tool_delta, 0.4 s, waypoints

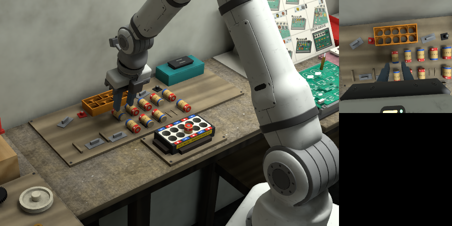R -84 789 1195, -14 97 19, 79 -1 62, 32. Camera 848, 3 56 83, 100 -5 0

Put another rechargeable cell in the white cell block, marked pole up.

R490499542501503500500
